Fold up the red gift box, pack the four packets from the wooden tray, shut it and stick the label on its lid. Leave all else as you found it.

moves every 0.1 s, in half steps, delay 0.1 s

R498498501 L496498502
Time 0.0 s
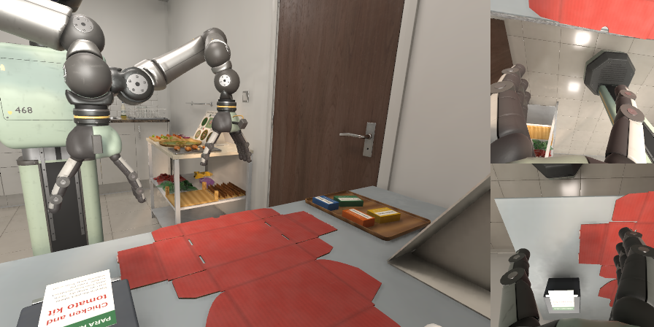C513 R427549380500600500583500556126t500425645i523574647m500574647r477574647e358453362 L484543458500600499417500445126t500576645i523426647m500426647r477426647e466444526

R496494502 L498494501
R496484500e503486501 L498484501e503486496
R496470500e503472501 L498468501e503470496
R498456501e503462501 L496456500e501460497
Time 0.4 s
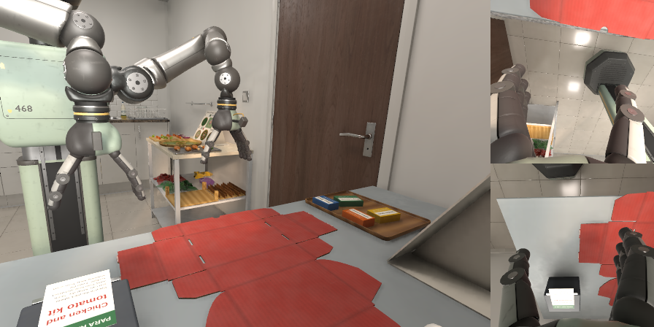C513 R427546380499600500583500556126t500425645i523574647m500574647r477574647e358450362 L485540458500600500417500445126t500576645i523426647m500426647r477426647e466441526

R496448502e502456504 L496446500e499456498
R496448502e502454504 L496446502e499456498
R496454502e503460501 L496454502e501458497
R498460501e503462501 L498460501e503460496
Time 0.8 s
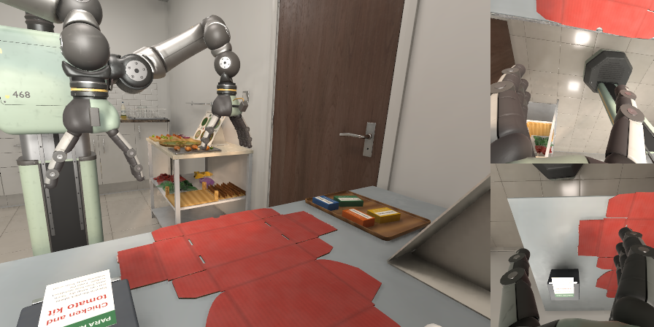C513 R427535380499600500583500556126t500425645i523574647m500574647r477574647e357440362 L484529458500600499417500445126t500576645i523426647m500426647r477426647e465431527

R497460499e503462501 L498460501e503460496
R497460499e503462501 L498460501e503462496
R496460502e503464501 L496460502e503462496
R496460502e504462503 L496460500e503462496
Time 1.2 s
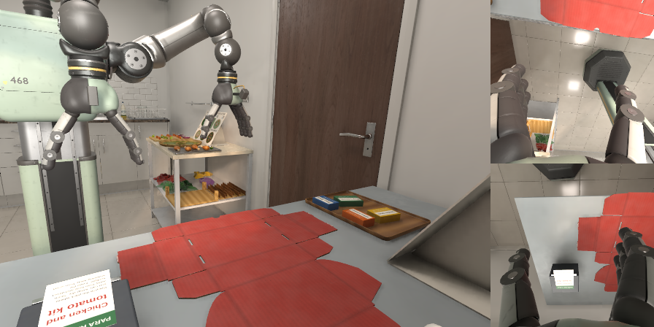C513 R427526380499600500583500556126t500425645i523574647m500574647r477574647e358432362 L484521458500600500417500445126t500576645i523426647m500426647r477426647e465422526

R496460502e504462503 L496458500e503462496
R498460501e503464501 L496460502e503462496
R497464499e504466500 L498464501e505464497
R496476500e506472499 L498476501e509472496
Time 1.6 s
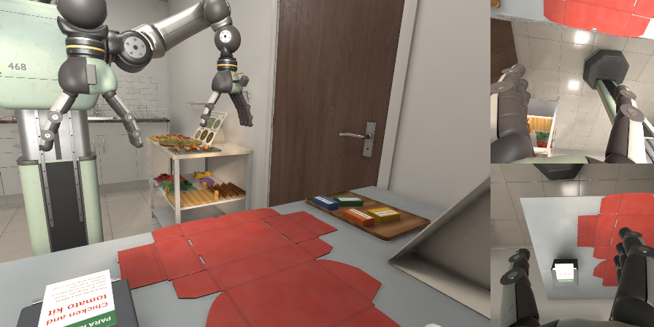C513 R427519380500600500583500556126t500425645i523574647m500574647r477574647e358425362 L484513458500600500417500445126t500576645i523426647m500426647r477426647e465416526

L496488502
hold
hold
hold
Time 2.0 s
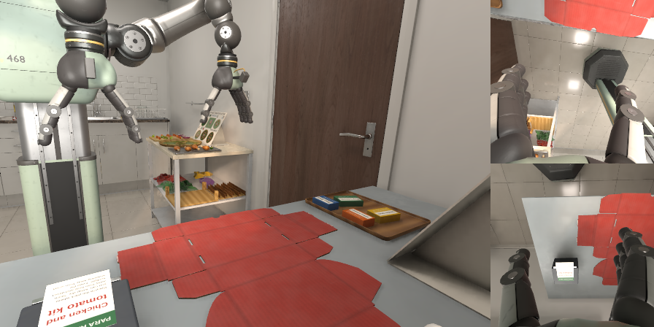C513 R427518380499600500583500556126t500425645i523574647m500574647r477574647e358422362 L484511458500600500417500445126t500576645i523426647m500426647r477426647e466412526

hold
hold
L498498501500498500500
L501498502497492499500
R498498501 L502500504497486499500
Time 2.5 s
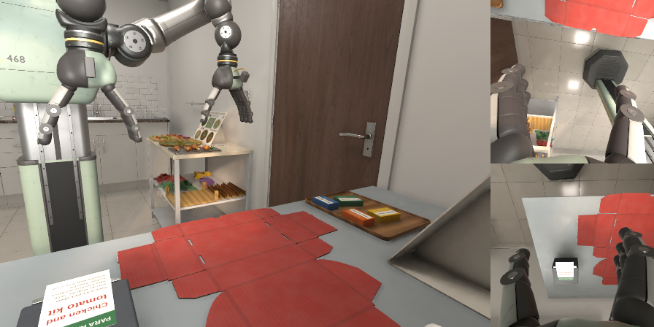C513 R427517380499600500583500556126t500425645i523574647m500574647r477574647e358422362 L485511458500600499417500444126t500576645i523426647m500426647r477426647e466412526

L503502505496480500500
L503502507496472500500
L505504506494464501500
L505508506493458503500e505528520
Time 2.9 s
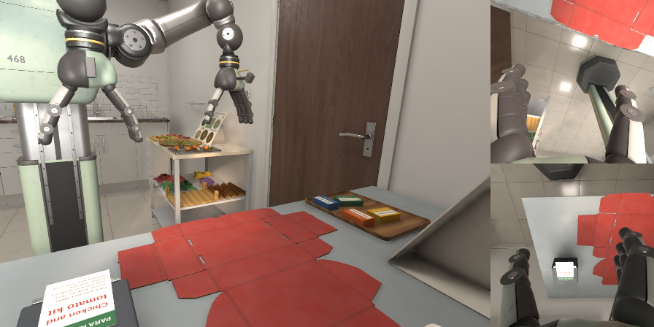C513 R427517380499600500583500556126t500425645i523574647m500574647r477574647e358422362 L486512460501600495431497427126t500576645i523426647m500426647r477426647e465415530

L505510506493452503500e507536523
L507512506491448504500e504538522
L506514504492444506500e505540524
L503516501491442509500e507544519
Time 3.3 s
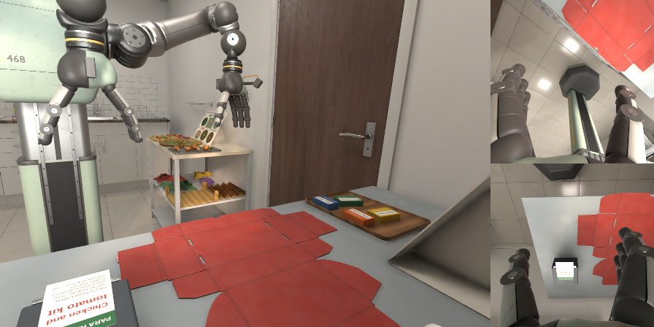C513 R427517380499600500583500556126t500425645i523574647m500574647r477574647e358422362 L488515460499599489464489407126t500576645i523426647m500426647r477426647e466423536

L500520496492438511500e508548523
L500522491490436511500e509554515
L500524487491432513500e512558512
L496526482492432517500e515560508
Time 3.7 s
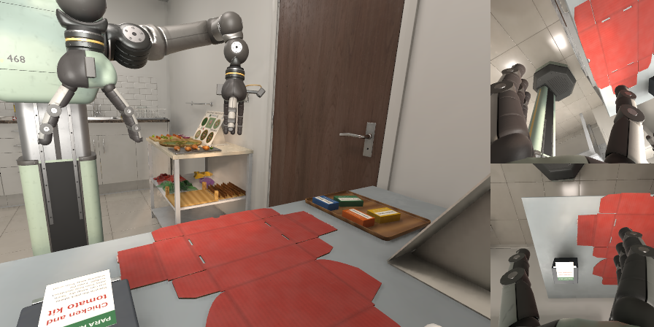C513 R427517380499600500583500556126t500425645i523574647m500574647r477574647e358422362 L489521458497598480513481403126t500576645i523426647m500426647r477426647e467434541

L493526477493432519500e517556499
L493526470495432518500e520558495
L493524466496434520500e521554488
L490522460496436520500e522550481
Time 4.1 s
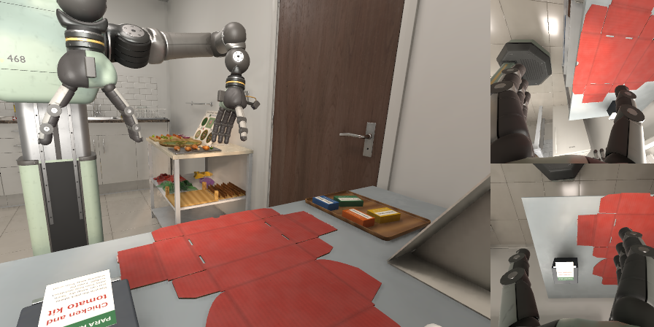C513 R427517380499600500583500556126t500425645i523574647m500574647r477574647e358422362 L488527452495596474562483423126t500576645i523426647m500426647r477426647e471446540

L489520459498436519500e523546478
L489516457500438518500e525540473
L489514459502442519500e527532468
L491510458501444517500e525526464
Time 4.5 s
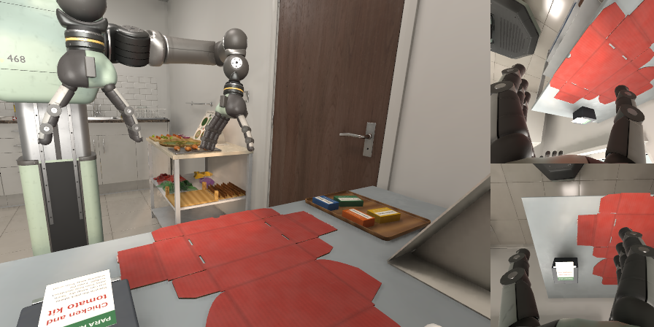C513 R427517380499600500583500556126t500425645i523574647m500574647r477574647e358421362 L487531442493595471591494460126t500576645i523426647m500426647r477426647e476454535

L491508458502446514500e525522464
L494504459501448513500
L496502462503450512500
Re504502503 L497498466504452509500e522506461
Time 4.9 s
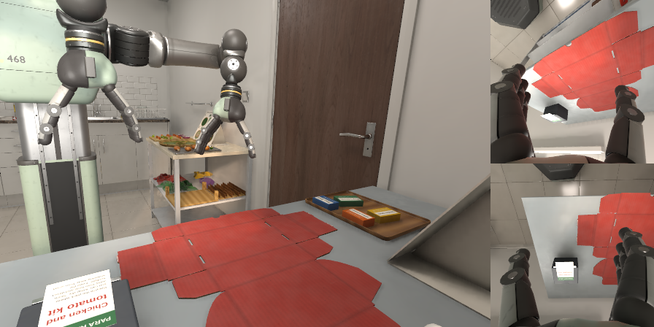C513 R427517380499600500583500556126t500425645i523574647m500574647r477574647e358422362 L486532434495595469600503494126t500576645i523426647m500426647r477426647e479457529

L498496468503456507500e519500465
Re505504502 L503492468503456505500e518492463
L503494474503462505500e516494468
L505490478502466504500e510494473
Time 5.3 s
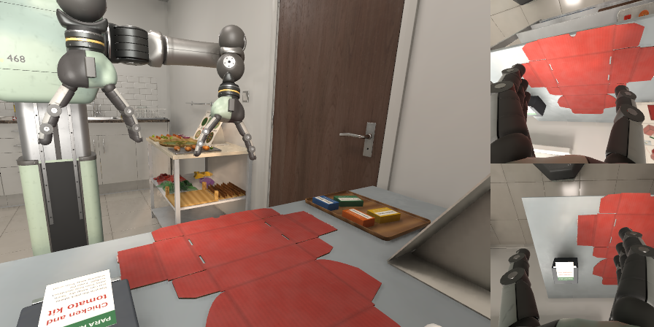C513 R427517380499600500583500556126t500425645i523574647m500574647r477574647e358422362 L487532427499596471596509525126t500576645i523426647m500426647r477426647e483458522

L503492483503470501500e510490473
L505490487502474499500e508488479
L504492489500478500500e504490480
L501494493500484500500e504494485
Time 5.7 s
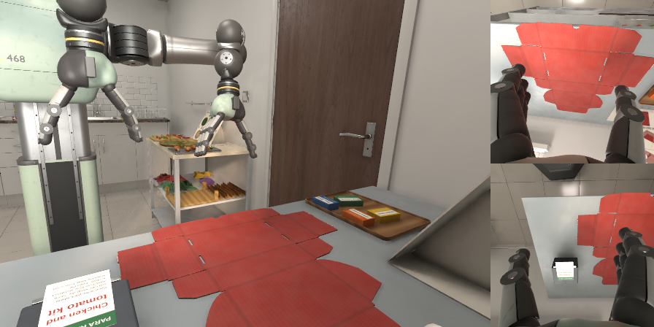C513 R427517380499600500583500556126t500425645i523574647m500574647r477574647e358422362 L489531423504596472587510548126t500576645i523426647m500426647r477426647e485455516

L500494496500488500500
L499496498
L499496498500498500500
hold
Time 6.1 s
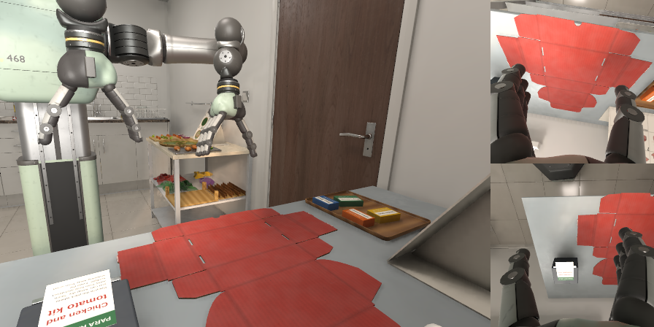C513 R427517380499600500583500556126t500425645i523574647m500574647r477574647e358422362 L489530423505596472584510553126t500576645i523426647m500426647r477426647e485455515

hold
L496498502
hold
hold
L495496503
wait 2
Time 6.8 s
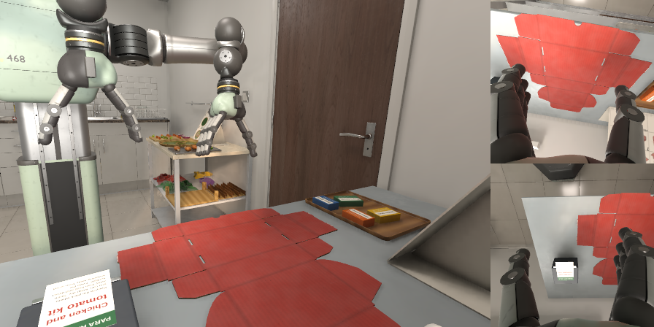C513 R427517380499600500583500556126t500425645i523574647m500574647r477574647e358422362 L489530423505596472584510553126t500576645i523426647m500426647r477426647e485455515

hold
L496498500 B500502500
B500508499
B499516499
B499525498
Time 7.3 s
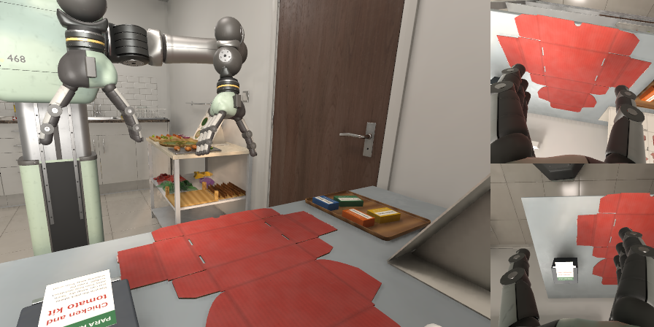C513 R428517381500600501583500556126t500425645i523574647m500574647r477574647e361422364 L490529423505596473585510552126t500576645i523426647m500426647r477426647e488455517

B498532498
L503500505500500500500 B498539497
B498545496
B498550496
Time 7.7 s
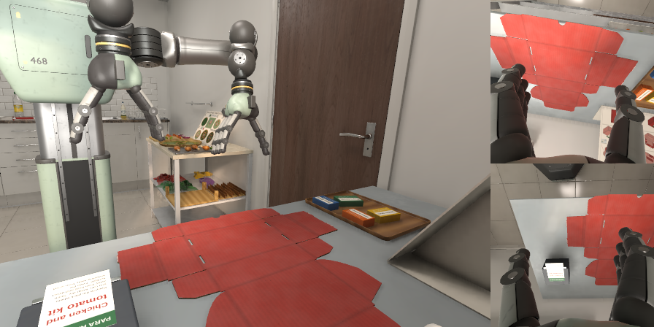C513 R440517389499600500584500555126t500425645i523574647m500574647r477574647e373422373 L502530432505596473585510552126t500576645i523426647m500426647r477426647e502455525

B498554496
B497558496
B497560495
B497561495
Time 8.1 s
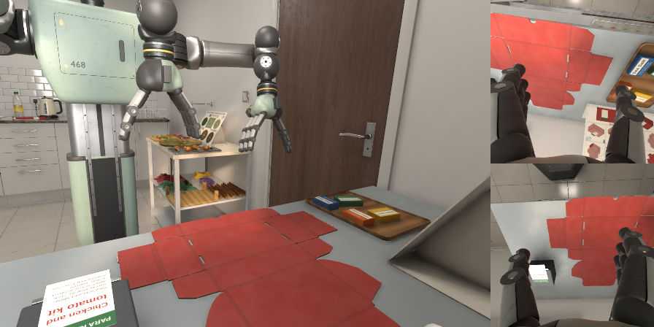C513 R458517402499600501584500554126t500425645i523574647m500574647r477574647e392422388 L521530444505596473586510551126t500576645i523426647m500426647r477426647e523455538

B498559496
B498559496
B498557495
B497553495
